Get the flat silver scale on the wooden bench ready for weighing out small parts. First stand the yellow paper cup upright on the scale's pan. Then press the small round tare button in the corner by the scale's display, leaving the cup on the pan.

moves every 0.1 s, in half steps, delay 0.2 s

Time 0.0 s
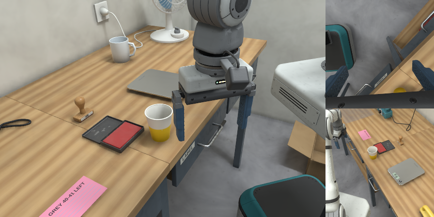C533 R521577344501600501403501477110e589478394

hold
R493502512500502500500
R485504527500506500500
R471506551500512500500
R460508574500518500500
R453512588500522500500
R449514591500522500500
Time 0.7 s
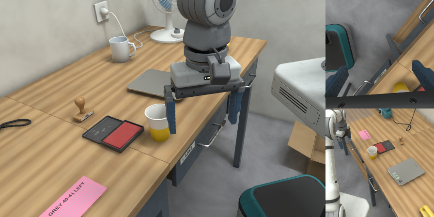C533 R517578352501600501401501483110e588478397

R447514591500522502500
R447516593500522502500
R451518592500522500500
R451518588500520500500
R460518572500518502500
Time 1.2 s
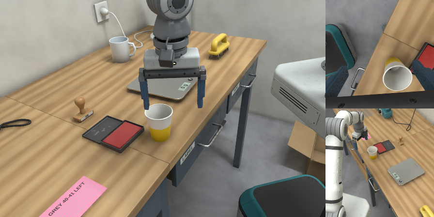C533 R503582376500600500400500504110e581479407

R471514553500514502500
R484508529
R493504512502502500500
hold
hold
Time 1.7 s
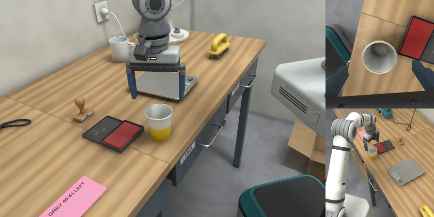C533 R495586391500600499401500516110e575482414

R500502498
R500514498
R502530498
R502550498
R500562498
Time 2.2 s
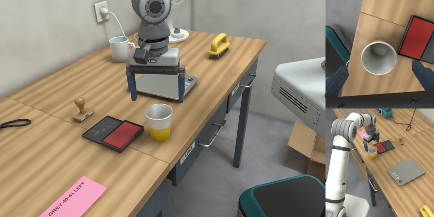C533 R495588391500600500401500516110e574483414

R500566498
R500558498500500500478
R500546500
R500532500
R500516500
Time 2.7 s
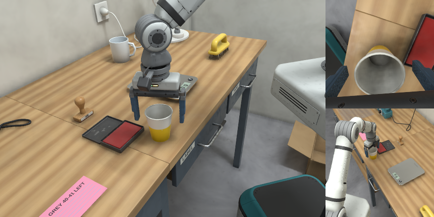C533 R495604390500600500401500516110e569490412

hold
hold
R500500500500500500486
hold
hold
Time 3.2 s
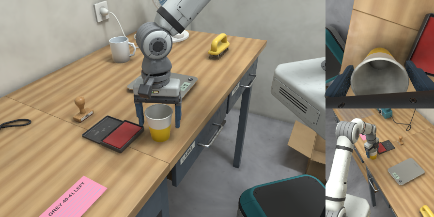C533 R495607390500600500401500516084e567492411

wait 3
R502500502500500500497
R502500502500500500496
R500498500
hold
R500500500500500500497
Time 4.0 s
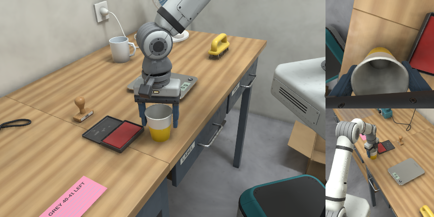C533 R495607390500600500401500516070e567492411

hold
hold
R500500500500500500497
hold
hold
R500490500
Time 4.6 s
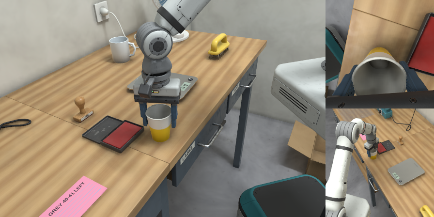C533 R495607390500600500401500516066e567492411

R500472502500500500497
R499450514500504500496
R500432532500512500500
R501436556500518500500
R500454582500520500500
R497474596500520500500
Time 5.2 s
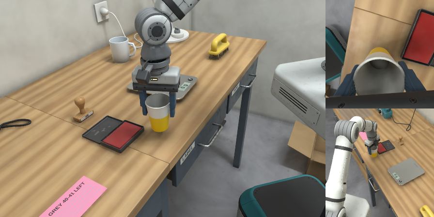C533 R495595395500600500402500522062e572485416

R497490602500520500497
R498498604500520500496
R498500604500522500509
R498500604500522500497
R496500604500520500500
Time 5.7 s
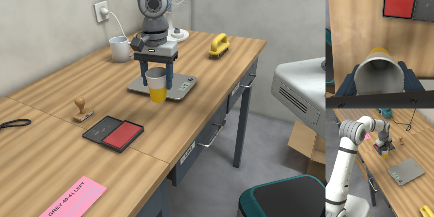C533 R494591418500600500407500538060e573481426

R497500602502520500500
R499502602502520500509
R499504600502520500509
R497510596500520500497
R498518578500514500509
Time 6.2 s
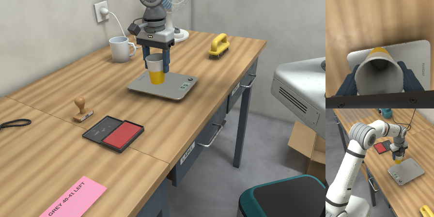C533 R493591446500600500417500555059e573482440

R499524550
R499518526502502500497
R500510508502500500509
hold
hold
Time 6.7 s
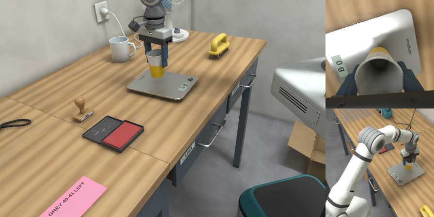C533 R493595463500600500423500564060e570486448

R500498500
hold
hold
R500512500
R500526500
R500532500
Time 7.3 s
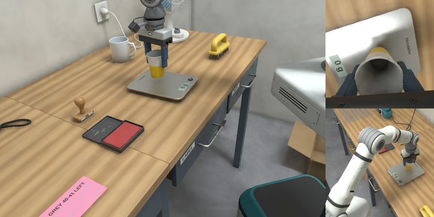C533 R492596463500600500423500563059e570486448

R500526500
R500518500
R500512500500500500539
hold
hold
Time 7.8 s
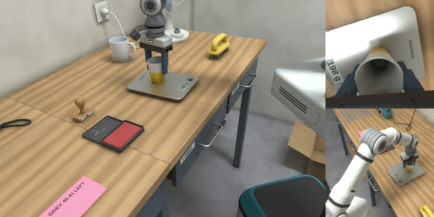C533 R492602463500600500423500563060e568488449

hold
hold
hold
hold
hold
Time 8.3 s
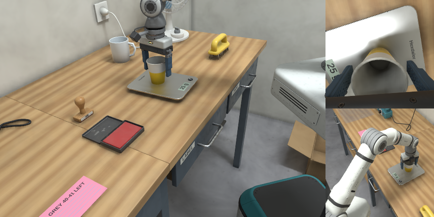C533 R493603463500600500423500563096e567489449

hold
hold
R500482500
R502460500
R504434498
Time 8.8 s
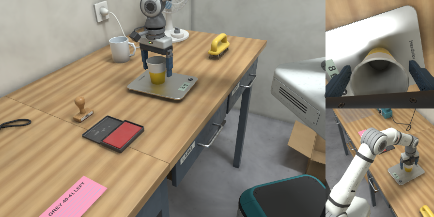C533 R493603463500600500423500563098e567489449

R514422499500500500460
R546438498500500500460
R580468498500500500460
R598498499
R598520499500500498460
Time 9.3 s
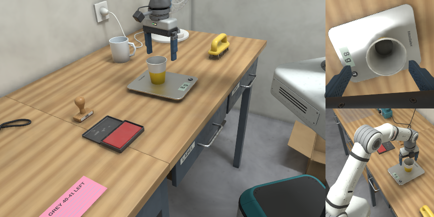C533 R499587463500600500423499563093e576480447

R584544498498500498460
R566556498498500498460
R542554500500500500460
R522542501500500500460
R508522500500500500460
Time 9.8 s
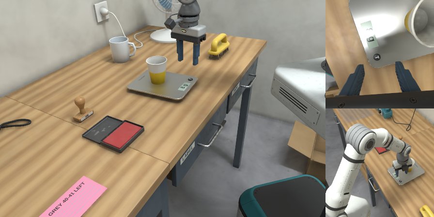C533 R521596463500600500423500563048e587471447

R502508500500500498465
hold
hold
hold
R500520500
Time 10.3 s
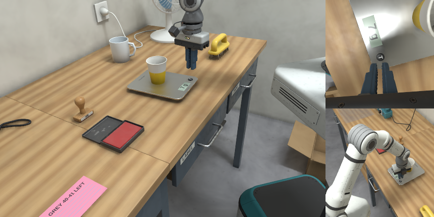C533 R523600463500600500423501563003e585472448

R498540500
R498546500
R498540500
R500528498
R500520500
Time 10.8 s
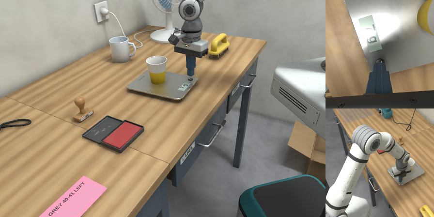C533 R523608463501600500423501563000e581476449

R500512500
R502510500
hold
R500508500500500500500
hold
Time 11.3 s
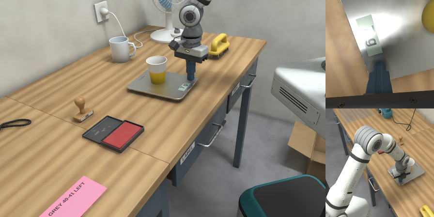C533 R522612463500600500423500563000e578478450

hold
R502490500
R502470500500500500540
R502440500500500500540
R502418498500500500540
R506408496500500500540
R512406495500500500540
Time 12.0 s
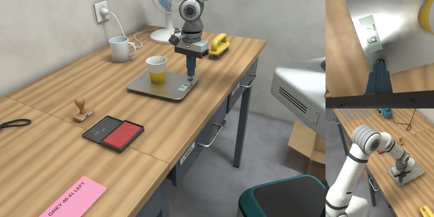C533 R523603463500600500423500563007e585472448

R522410493500500500540
R529422490500500500540
R527442489500500498540
R520462493500500498540
R510482497500500500540
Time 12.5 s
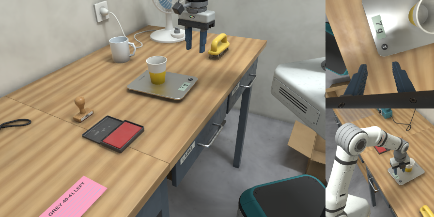C533 R527581462499600500423500563047e598464445

R504494500500500500540
R500500500500500500536
hold
hold
hold
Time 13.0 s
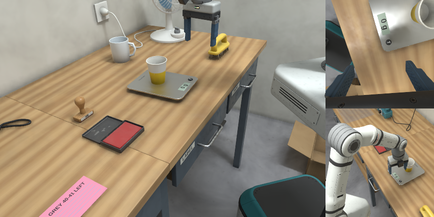C533 R530576461500600500422500563092e603461443

hold
hold
hold
hold
hold
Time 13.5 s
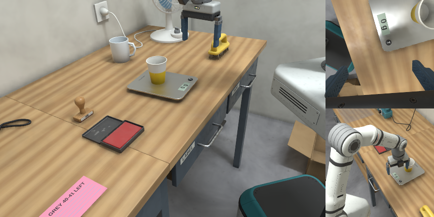C533 R530576461500600500422500563110e603461443

hold
hold
hold
hold
hold
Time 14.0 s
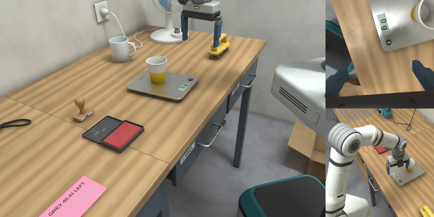C533 R530576461500600500422500563110e603461443

done
